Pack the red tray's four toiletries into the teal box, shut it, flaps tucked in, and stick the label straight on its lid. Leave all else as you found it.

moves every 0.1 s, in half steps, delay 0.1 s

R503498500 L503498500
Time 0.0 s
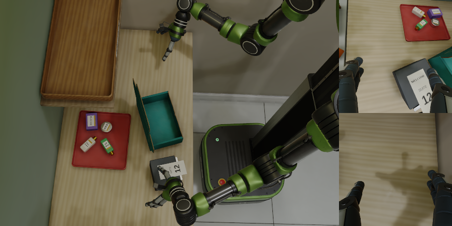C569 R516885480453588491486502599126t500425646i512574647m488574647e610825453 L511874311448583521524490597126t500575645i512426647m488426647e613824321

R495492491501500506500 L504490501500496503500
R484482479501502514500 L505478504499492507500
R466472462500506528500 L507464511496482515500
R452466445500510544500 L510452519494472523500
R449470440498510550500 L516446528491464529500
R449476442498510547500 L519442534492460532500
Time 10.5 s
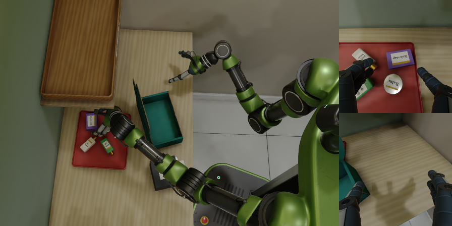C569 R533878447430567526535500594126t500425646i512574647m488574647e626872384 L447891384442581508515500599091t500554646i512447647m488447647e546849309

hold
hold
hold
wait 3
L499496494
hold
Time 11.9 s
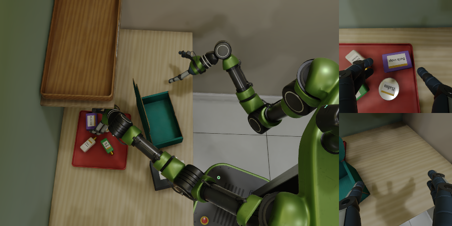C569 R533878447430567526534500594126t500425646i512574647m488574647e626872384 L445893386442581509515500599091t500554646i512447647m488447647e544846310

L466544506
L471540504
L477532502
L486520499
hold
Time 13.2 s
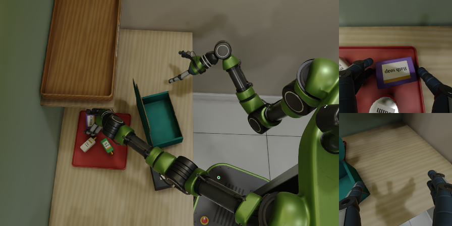C569 R533878447430567526534500594126t500425646i512574647m488574647e626872384 L438902388442581509515500599091t500555646i512447647m488447647e535835315

hold
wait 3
Lt500493501i500505500m500505500
hold
hold
Lt500495500i500505500m500505500
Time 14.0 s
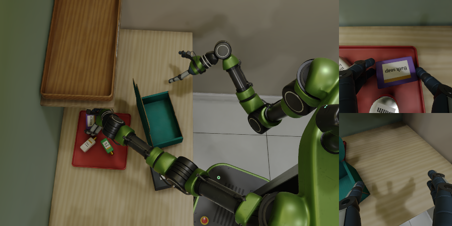C569 R533878447430567526534500594126t500425646i512574647m488574647e626872384 L438902388442581509515500599083t500550646i512450647m488450647e535835315

L503498497t500500499m500505500
Li500499500m500505500
Li500499500m500505500
Lt500500501m500505500
Lm500505500
Lt500498501m500501500
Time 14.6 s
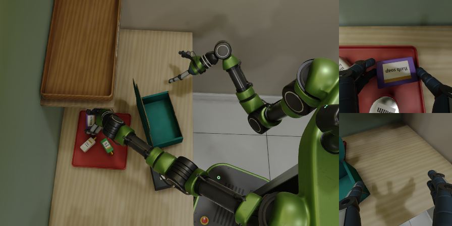C569 R533878447430567526534500594126t500425646i512574647m488574647e626872384 L438902388442581508515500599080t500551645i512451647m488457647e535835315

Lt500492500i500504500m500503500
Lt500487499i500508500m500507499
Lt500484499i500511500m500511499
hold
L505490494t500484499i500510500m500512499
L506478492
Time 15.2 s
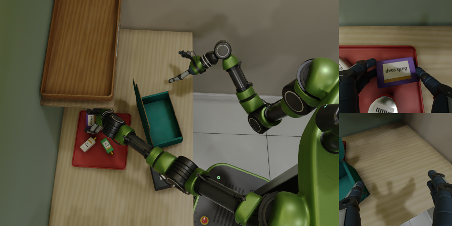C569 R533879447430567526535500594126t500425646i512574647m488574647e626872384 L438902388442581509515500599076t500548645i512453647m488458647e535835315

L509464492
L511456493t500485499
L510458498
hold
L504484498
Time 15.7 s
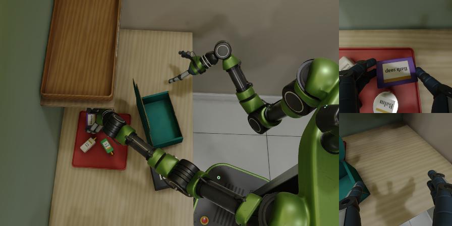C569 R533878447430567526534500594126t500425646i512574647m488574647e626872384 L440897387442581509515500599075t500547645i512453647m488458647e538839313

hold
hold
hold
Rt500504500i500496500m500496500 L512484479
Rt500512500i500488500m500488500 L524470458501502498500
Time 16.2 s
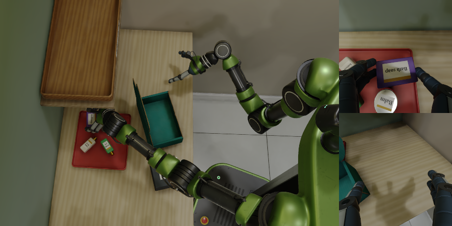C569 R533878447430567526534500594126t500425646i512573647m488573647e626872384 L440895387442581508515500599075t500547645i512453647m488458647e538840313

L539458424
Rt500511499i500490499m500490499 L551450397503504497500
Rt500511499i500489499m500489499 L562448377503506497500
Rt500511500i500489500m500489500 L568448370502506494500
Rt500512500i500488500m500488500 L575454368502506494500
